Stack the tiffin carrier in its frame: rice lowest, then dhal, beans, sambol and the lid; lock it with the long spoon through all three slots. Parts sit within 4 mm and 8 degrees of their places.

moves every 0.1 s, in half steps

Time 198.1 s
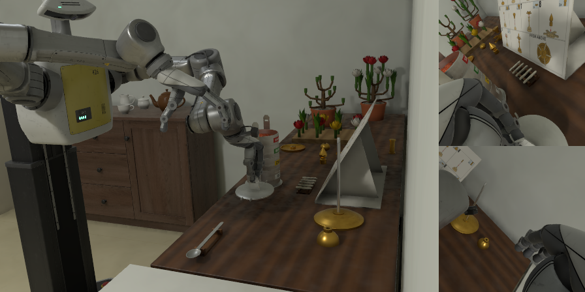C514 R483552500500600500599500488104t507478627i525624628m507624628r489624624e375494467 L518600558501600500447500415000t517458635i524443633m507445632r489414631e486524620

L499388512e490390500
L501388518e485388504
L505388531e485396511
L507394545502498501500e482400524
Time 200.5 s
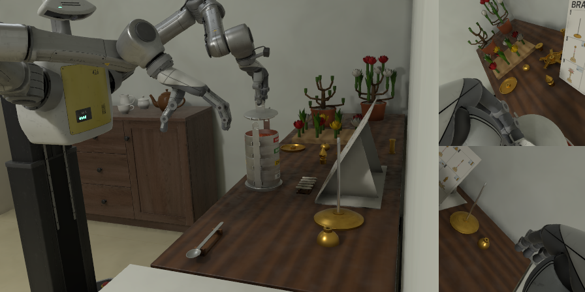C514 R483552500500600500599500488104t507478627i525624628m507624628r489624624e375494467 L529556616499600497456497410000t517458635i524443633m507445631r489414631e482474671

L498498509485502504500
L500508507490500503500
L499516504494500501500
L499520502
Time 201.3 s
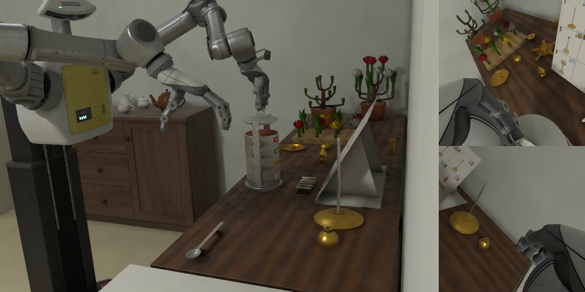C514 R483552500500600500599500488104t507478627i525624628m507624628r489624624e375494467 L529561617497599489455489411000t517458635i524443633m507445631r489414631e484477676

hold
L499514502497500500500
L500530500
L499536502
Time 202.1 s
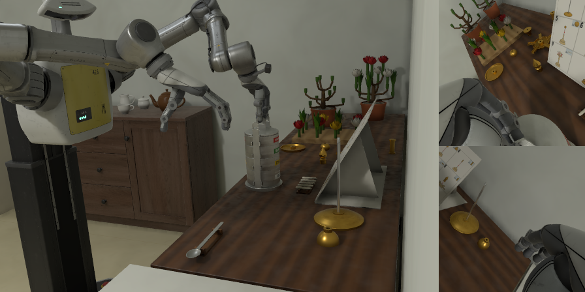C514 R483552500500600500599500488104t507478627i525624628m507624628r489624624e375494467 L529572616496599488455488411000t517458635i524443633m507445631r489414631e486482674

hold
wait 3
Lt499507500i500496500m501495501
Lt499505499i499496500m500496500
Lt500504498i499496500m500495500
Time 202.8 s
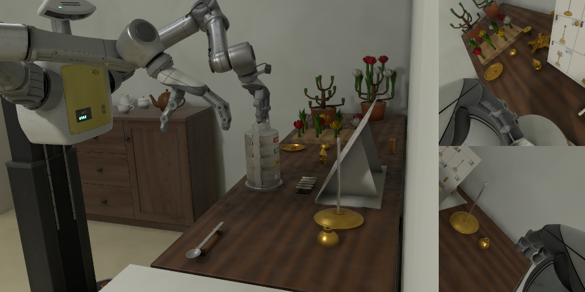C514 R483552500500600500599500488104t507478627i525624628m507624628r489624624e375494467 L529572616496599488455487412005t516462634i524441633m508442632r489414631e486482674

Lt499508499i499496500m499495500
Lt498509500i500494501m499493502
Lt499507501i501492502m500492503
Li502491502m500492503
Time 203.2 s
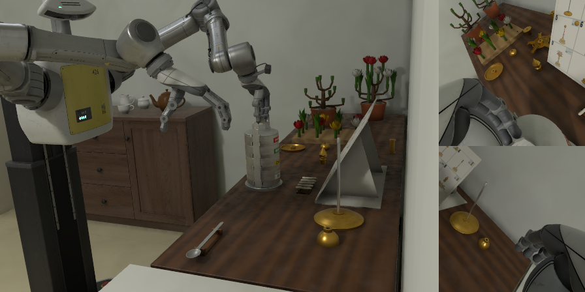C514 R483552500500600500599500488104t507478627i525624628m507624628r489624624e375494467 L529572616496599488455487412021t515471634i524434634m507434633r489414631e486482674

Lm500494502
hold
hold
hold
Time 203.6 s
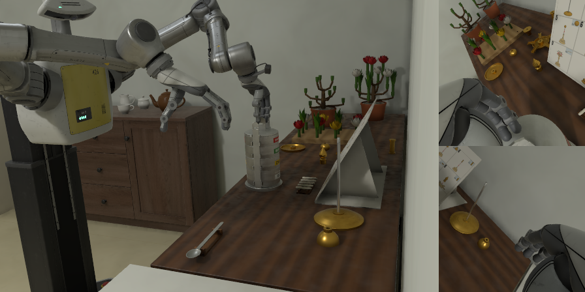C514 R483552500500600500599500488104t507478627i525624628m507624628r489624624e375494467 L529572616496599488455487412027t515471634i525428635m507428635r489414631e486482674

L499506502504498498500
L499514502510494497500
L499518502512492497500
L498518499514494495500
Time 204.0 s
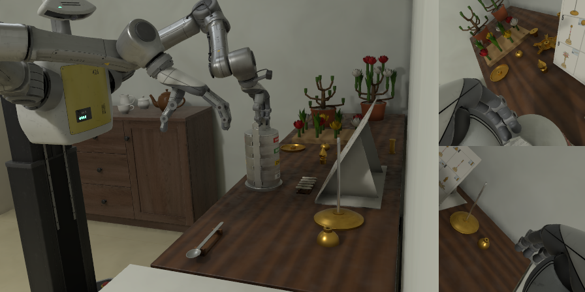C514 R483552500500600500599500488104t507478627i525624628m507624628r489624624e375494467 L529576617499600495459495409027t515471634i525428635m507428635r489414631e487483670

L497518500512496497500
L499518502508496499500
L498518503
L498518503
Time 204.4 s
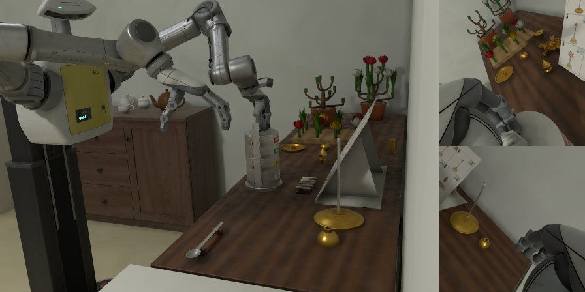C514 R483552500500600500599500488104t507478627i525624628m507624628r489624624e375494467 L529579616500600500461500408026t515471634i525428635m507429635r489414631e489486665

L498520503
L499524504t500501501m499498500
L499526504i499501501
Lt500502502i499503501m499498501
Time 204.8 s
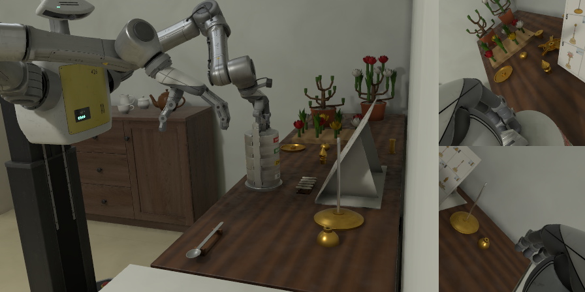C514 R482552500500600500599500488104t507478627i525624628m507624628r489624624e375494467 L529579616501600499460500408026t515470634i525428636m506427635r489414631e489487665

Lt500502501i499504500
Li499502500m500499502
Lm501499502
Rt500501501i498498501m499492502r500499501
Rt500505503i495495503m498468499r499481503 Lm501500500
Rt501510505i493491505m499439481r499437490
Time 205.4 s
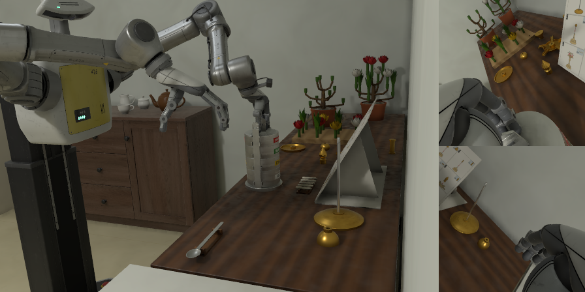C514 R482552500500600500599500488104t508479628i523622629m505612630r488619626e376494467 L529579616501600500461500408026t515471634i524429635m506428635r489414631e489487665

Rt501511506i493490505m501437461r500425460
Rm502460456r501448449
Rt500503502r502482464
hold
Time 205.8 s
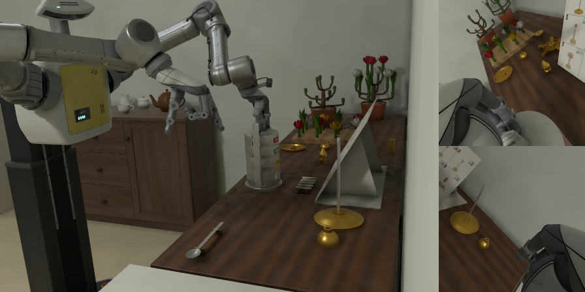C514 R482552500500600500599500488075t509490633i516613634m507548584r489544579e376494467 L529579616501600499461500408026t515471634i524429635m506428635r489414631e489487665

Rm500499496r500499493
R502504504t500502501i500498501r500500494 L499522504
R500530503500506500500t501505501i500495501r500500496 L499498504t500501500
R500560500500514500500t501508501i500492501 L499466504i500499500e491478498
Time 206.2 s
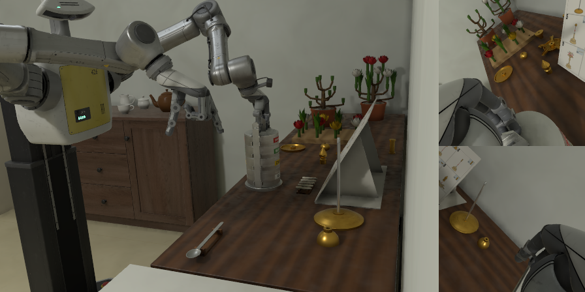C514 R482555500500600500599500486071t509491633i516609635m507547580r489543572e376496466 L529579617500600500461500408026t515471634i524429635m507429635r489414631e489486665

R497584500500518500500t501510500i500491500 L503428510m500499500r500499500e483460510
R490596503500518500500i500490500 L503408522t500503500i500495500m500497500r500497500e481458523
R489600502500518500500i500490500 L515428548t499506500i500493500m500493500r500494500e483472540
R493602502498516499500t501503499i500490500 L531458572500498500500t499505500i501494500m500494500e489490552
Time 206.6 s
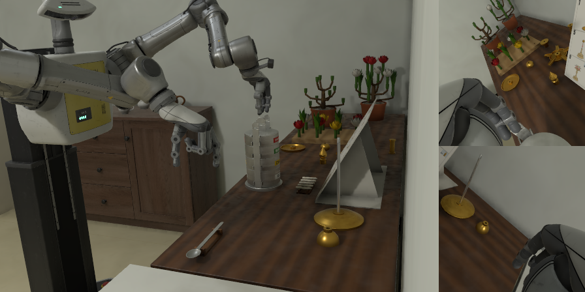C514 R482575500500600501596500473054t511502634i516597635m507547580r489543571e380505464 L531564621500600500461500408033t514474634i524425635m507425635r489411631e484478671

R499606502498514499500t501506500i500490500 L542482588r500498500e495502558
R499606502500512500500t501509500i500490500 L545496595r500501500e496510559
R499604502500508500500t502510500i500489500 L543500594r500503500e496514556
R496602502500506500500t502511500i500489500 L541498592r500503500e494514552
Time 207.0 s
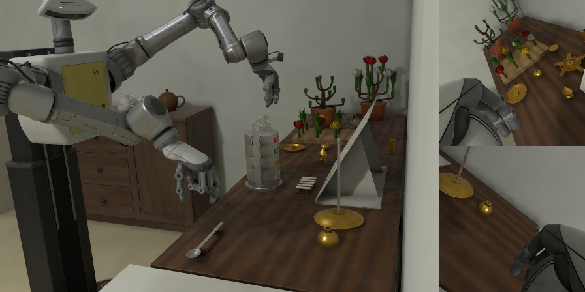C514 R482598500499600500593501464038t512511634i516583635m507547580r489543571e385518464 L541562641499600500461500408039t514477634i525421635m507421635r489410631e483478686

R496584499t502510500i500489500 L541498590501498498500r500503500e494514545
R497564500t501509500i500495500 L540500591r500503500e495518544
R499534502t501508500i500495500 L541502590r500503500e495518541
R499510502t501508500i500496500 L539502588r500503500e494516535
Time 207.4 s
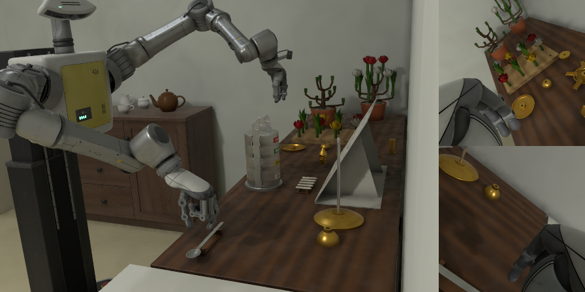C514 R481613500499600500593501463022t514522634i516574636m507547580r489543571e388528464 L551562660499600500462500407040t514477634i525421635m507421635r489413631e480481697

Rt501509500i500496500 L533500576498498499500r500503500
Rt500509498i501488497m500500499r500500499 L524500555r500503500
Rt500499500i500499500m500500501r500500499 L512500528501500498500
Rt500499501m500500501r500500501 Lr500503500
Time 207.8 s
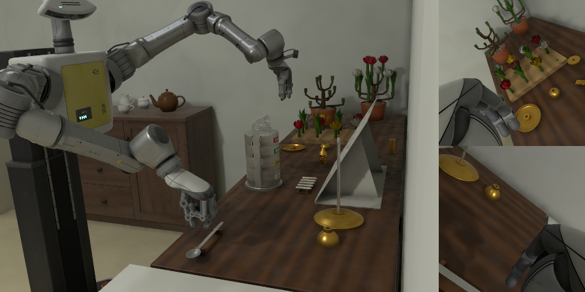C514 R481613500500600500593500463009t515531633i517565634m507547579r489543571e387528464 L557562673499600500463499407040t514477634i525421635m507421635r489417631e479484702

Rt500504499i500497499m500500501r500500501
Rt502521494i503480493m500500497r500500497 Lr500503500
Rt500501500i499502500m499500500r500500499 L497498500
Rm500500501r500500501
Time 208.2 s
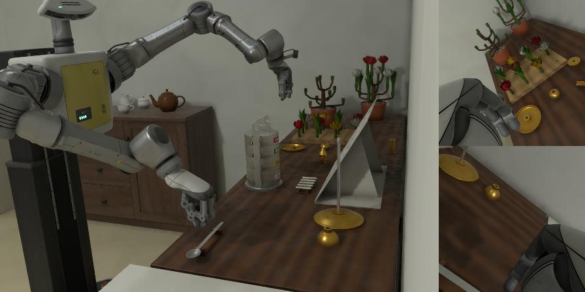C514 R481613500500600500593500463000t517541631i518557632m507547579r489543569e388528464 L557562673500600500463500407040t514477634i525421635m507421635r489420631e479484702

Rt498490503i498513504r500500502
R498498499
L497498498
R497498500
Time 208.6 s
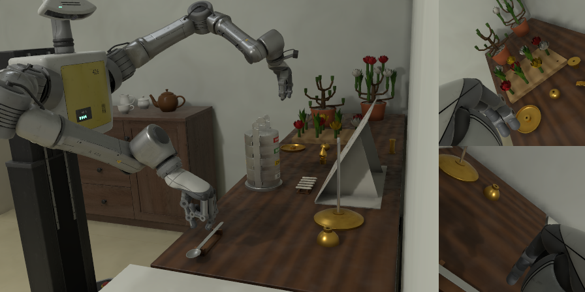C514 R482613500500600500593500463011t515531634i516570636m507547581r489543571e387528464 L557562672500600500463500407040t514477634i525421635m507421635r489420631e479484702

hold
hold
R497516500
R497534500
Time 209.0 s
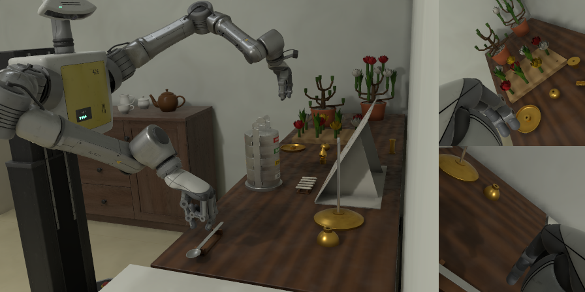C514 R481614500500600500593501463011t515531634i516570636m507547581r489543571e388529464 L556562672500600500463500407040t514477634i525421635m507421635r489420631e479483702

R497544500
R497544500
R497538500500500497500
R498526499
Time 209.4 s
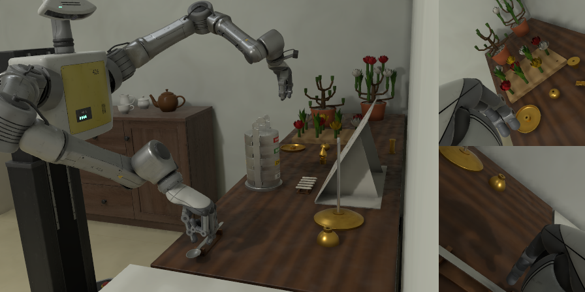C514 R481623500500600500593500463011t515531634i516570636m507547581r489543571e388536465 L557562672500600500463500407040t514477634i525421635m507421635r489420631e479483702

R497514500
hold
hold
R499498502
Rt500502500i500497500
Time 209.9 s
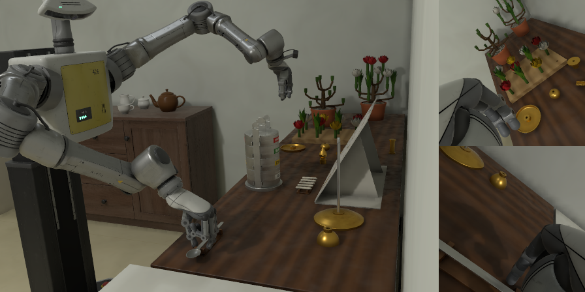C514 R481625500501600500593500463011t515531634i516570636m507547581r489543571e388537465 L557562672500600500463500407040t514477634i525421635m507421635r489420631e479483702

Rt501505500i501494500
hold
Rt501504500i501494500
Rt500504500i500494500
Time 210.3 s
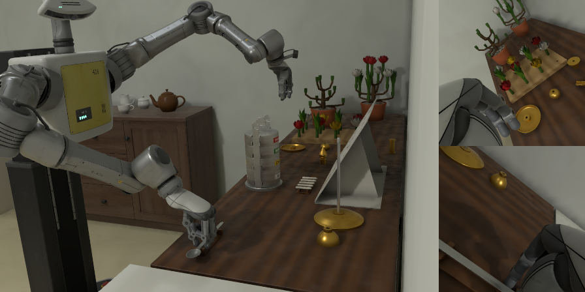C514 R481625500501600500593499463002t516536634i517563636m507547581r489543571e388537465 L557562672500600500463500407040t514477634i525421635m507421635r489420631e479484702

Ri500494500
Rt500504500i500495500
Rt500505498i501493497m500500499r500500499
Rt501512496i502487495m500500496r500500497
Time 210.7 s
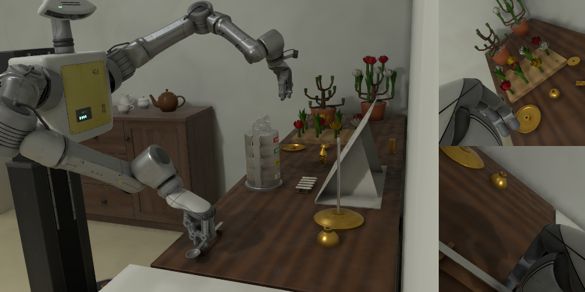C514 R481625500501600500593499463000t516537634i517559636m507547580r489543571e388537465 L557562672500600500463500407040t514477634i525421635m507421635r489420631e479484702

Rt501517494i503483492
Rt502517494m500500496r500500497
Rt502518494i503483493m500500497r500500497
Rt501512495m500500497r500500497
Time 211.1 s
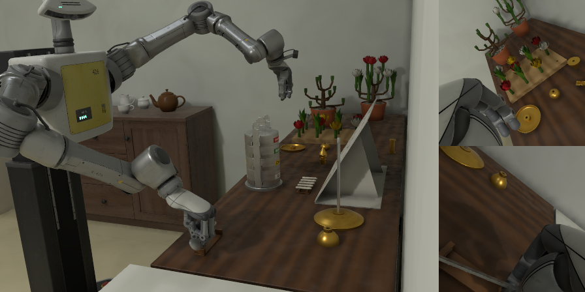C514 R481625500501600500593500463000t518544632i519552633m507547575r489543567e388537465 L557562672500600500463500407040t514477634i525421635m507421635r489420631e479484702

Rt501511496m500500497r500500497
Rt499494502i499504502m500500506r500500505
Rt499496501
Rt500505499i501496499m500500504r500500503
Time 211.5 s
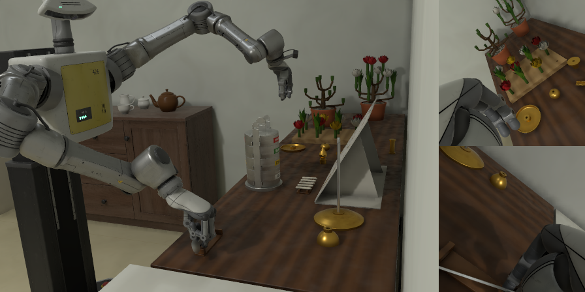C514 R481625500501600500593500463000t517540634i518556635m507547580r489543570e388537465 L557562672500600500463500407040t514477634i525421635m507421635r489420631e479484702

Rt500501501i500499501m500500501r500500502
Rt500499500
Rt500505498i501494497m500500499r500500499
Rt501513495i502487494m500500496r500500497
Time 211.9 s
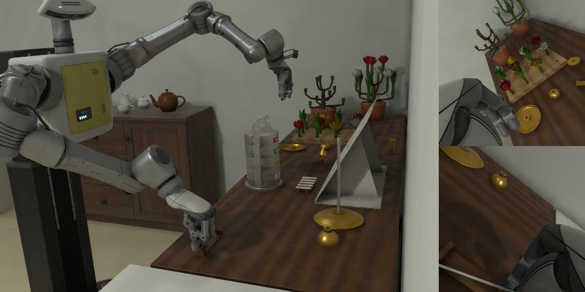C514 R481625500501600500593499463000t517542633i519553634m507547579r489543570e388537465 L557562672500600500463500407040t514477634i525421635m507421635r489420631e479484702

Rt501515495i502486494r500500497
Ri502490496r500497499
Rr500497499
Rr500497499
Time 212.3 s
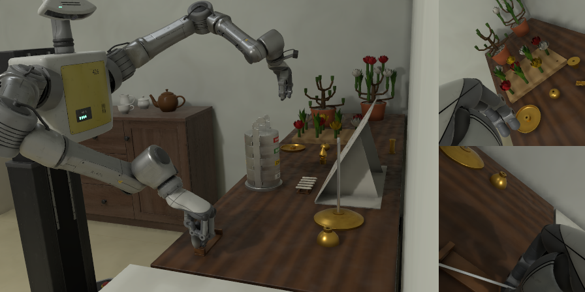C514 R481625500501600500593499463000t518544633i520552634m507547576r489541568e388537465 L557562672500600500463500407040t514477634i525421635m507421635r489420631e479484702

Rr500498500
Rr500498501
hold
Rr500499502
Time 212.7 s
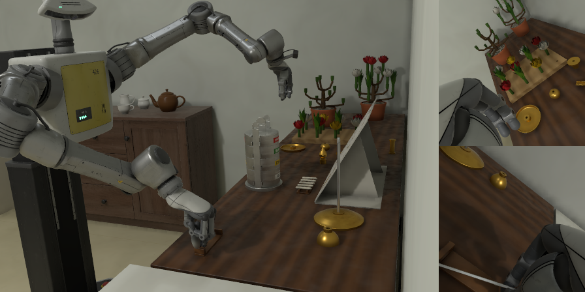C514 R481625500501600500593499463000t517543633i520552634m507547576r489538570e388537465 L557562672500600500463500407040t514477634i525421635m507421635r489420631e479484702

Rr500499502
Rr500499502
Rr500498501
Rr500498501
Rr500499501
Rr500499501
Rt499496501i499506501m500500505r500507499
Rt499494501i498511502
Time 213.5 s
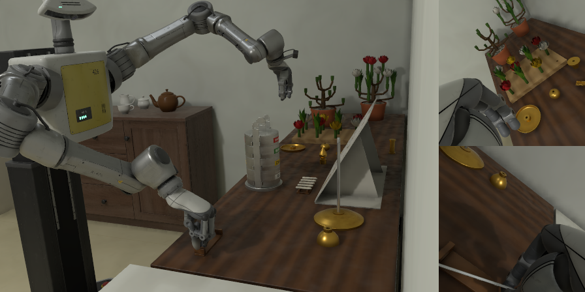C514 R481625500501600500593499463000t517542634i519555635m507547578r489540571e388537465 L557562672500600500463500407040t514477634i525421635m507421635r489420631e479484702

Ri499511502r500506500
R497496500i498506500
Ri499501500
hold
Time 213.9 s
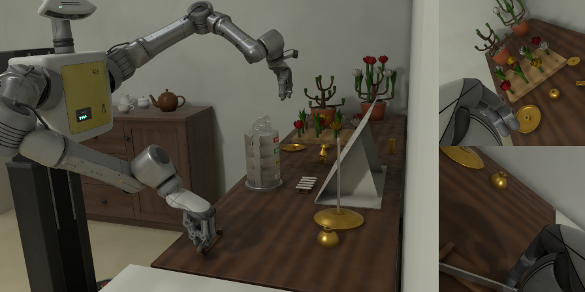C514 R481625500501600500593499463001t516538634i517563636m507547581r489543571e388537465 L557562672500600500463500407040t514477634i525421635m507421635r489420631e479484702

hold
R500496500t500501500e510492503
Ri500499499e510492503
hold
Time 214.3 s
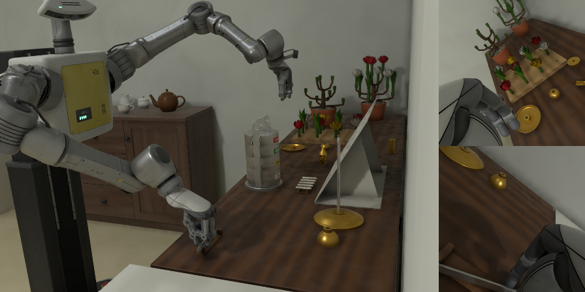C514 R481625500501600500593500463000t517538634i517562635m507547581r489543571e389536465 L557562672500600500463500407040t514477634i525421635m507421635r489420631e479484702

hold
R497498500
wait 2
R498498503500496500500
R501498506500492500500
R501500506500490500500
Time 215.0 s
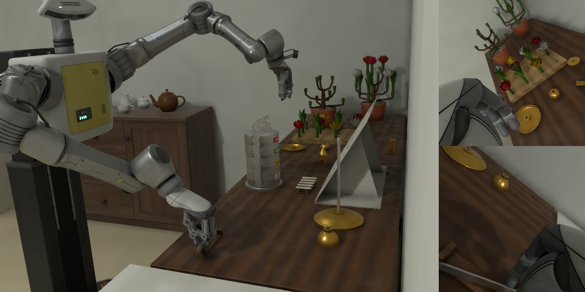C514 R481625500500600500594500466000t517538634i517562635m507547581r489543571e389536465 L557562672500600500463500407040t514477634i525421635m507421635r489420631e479484702

R500500507500488500500
R500498507500488500500
R500498507500490500500
R501500506500490500500
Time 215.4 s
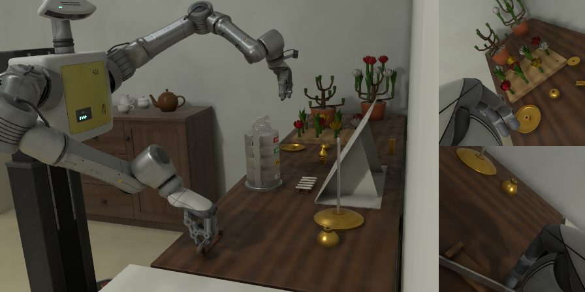C514 R482625502500600500597500474000t517538634i517562635m507547581r489543571e389535465 L557562672500600500463500407040t514477634i525421635m507421635r489420631e479484702

R500500507500488500500
R500498507500490500500
R501498506500492500500
R499498502500494500500
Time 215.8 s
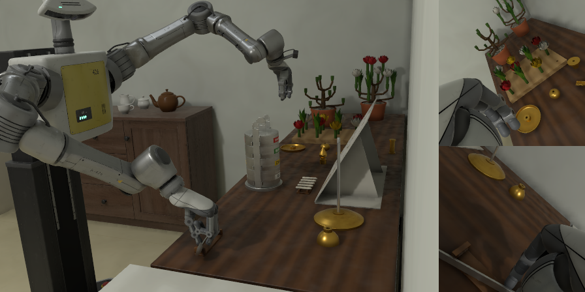C514 R482625503500600500598500481000t517538634i517562635m507547581r489543571e389535465 L557562672500600500463500407040t514477634i525421635m507421635r489420631e479484702

hold
R497498500
hold
Rt500501500
Rt500504500i500497500
hold
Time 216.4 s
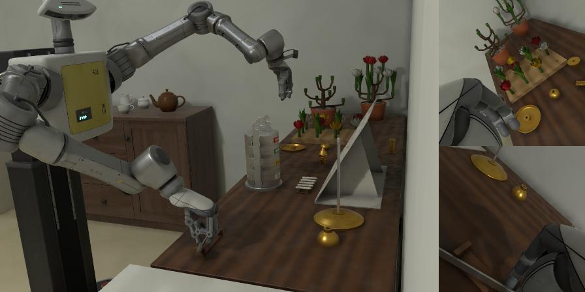C514 R482625503500600500598500482000t517540634i517561635m507547581r489543571e389535465 L557562672500600500463500407040t514477634i525421635m507421635r489420631e479484702

Rt500504500
Rt500504500i500497500
Rt500499500i501496500
Rt500503499i500497499m500500499
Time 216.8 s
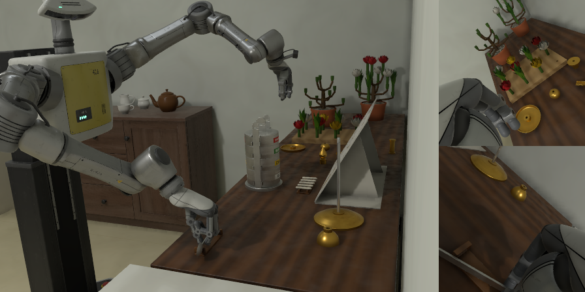C514 R482625503500600500598500482000t517542635i518559636m507547581r489543571e389535465 L556562672500600500463500407040t514477634i525421635m507421635r489420631e479484702

Rt501510496i502491496m500500497r500501497
Rt502518493i502487494m500500496r500500497
R499498502t502517493i503486494r500500497
Rt501516494m500500497r500500497
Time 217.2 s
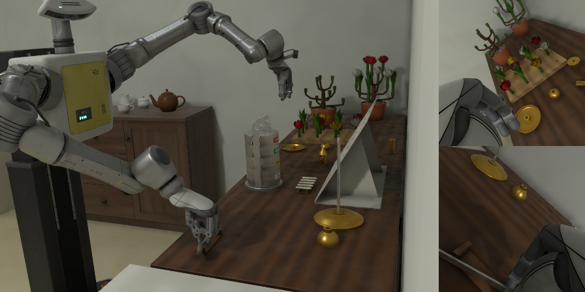C514 R482625503500600500598500482000t518544634i518558635m507547577r489543568e389535465 L557562672500600500463500407040t514477634i525421635m507421635r489420631e479484702

Rt501515495m500500497r500500497
Rt501515495m500500497r500500497
Rt501515495m500500497r500500497
Rt501515494m500500497r500501497
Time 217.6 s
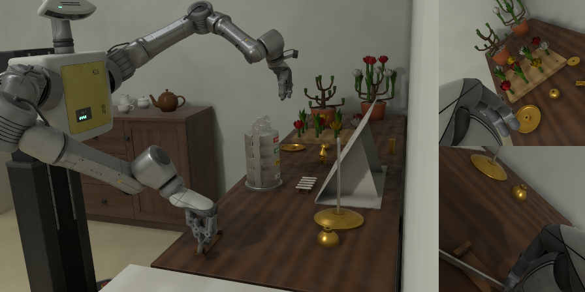C514 R482625503500600500598500482000t517544634i519558635m507547573r489544565e389535465 L556562672500600500463500407040t514477634i525421635m507421635r489420631e479484702

Rm500500497r499498501
Rr499499502
Rr499499502
Rr500499502
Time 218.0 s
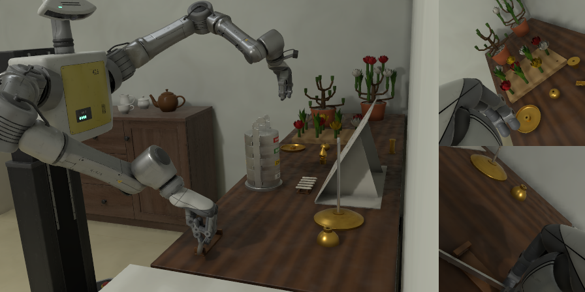C514 R482625503500600500598500482000t518544634i519558635m507547570r488542566e389535465 L556562672500600500463500407040t514477634i525421635m507421635r489420631e479484702

hold
Rr500498501
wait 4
R499484502
R499470502502500501500
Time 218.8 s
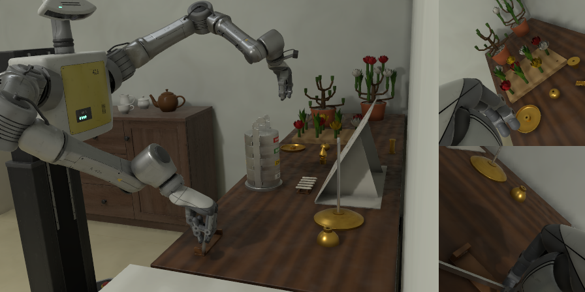C514 R482623503500600500598500482000t518544634i520558635m507547570r488540567e389534465 L557562672500600500463500407040t514477634i525421635m507421635r489420631e479484702

R498470499504502508500
R500478497507506515500
R501488496507508520500
R502496494508510523500
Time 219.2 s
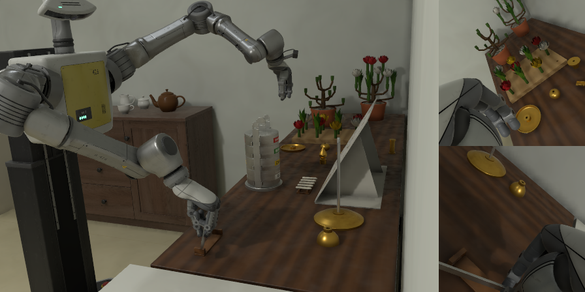C514 R482620502488599506597513478000t518544634i520558635m507547570r488540567e392527466 L556562672500600500463500407040t514477634i525421635m507421635r489420631e479484702

R502500494509510524500
R501500496509510524500e545470520
R501500496509512524500
R502500494511512523500
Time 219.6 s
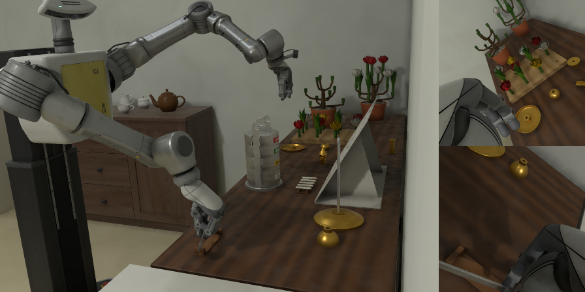C514 R482620502471595515591532472000t518544634i520558635m507547570r488540567e400521469 L557562672500600500463500407040t514477634i525421635m507421635r489420631e479483702

R500500493512512524500
R499500494512512524500
R499500494512512521500
R499502494512510521500
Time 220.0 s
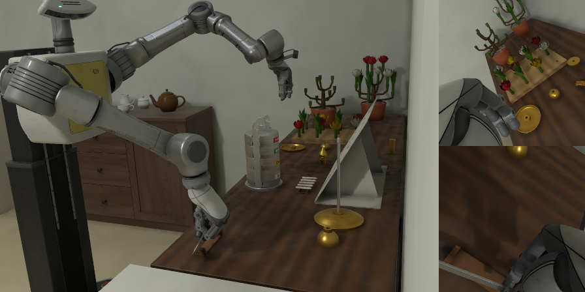C514 R482621501458586528581550468000t518544634i520558635m507547570r488540567e406520472 L557562672500600500463500407040t514477634i525421635m507421635r489420631e479483702

R498506496510510520500
R500510497508508516500
R498514499504504508500
R498514499
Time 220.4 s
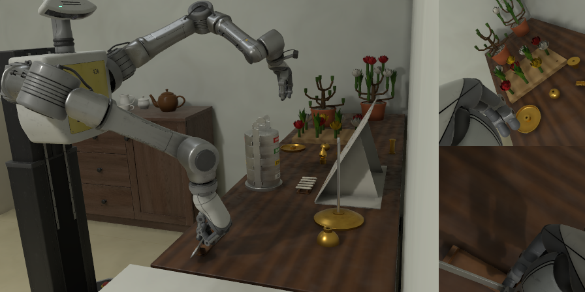C514 R482623500451580534574559468000t518544634i520558635m507547570r488540567e410522475 L557562672500600500463500407040t514477634i525421635m507421635r489420631e479483702

R497508500
R497502500
hold
R498498499
